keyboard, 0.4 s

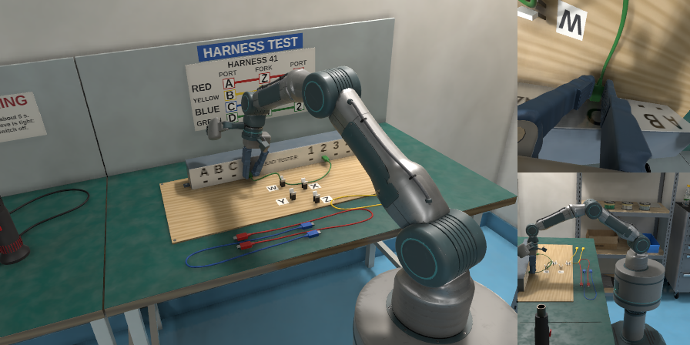R -80 643 1195, -18 98 -6, -93 -19 -31, 16. Base. Camera 679, -3 47 88, 100 7 0

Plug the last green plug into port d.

> z15
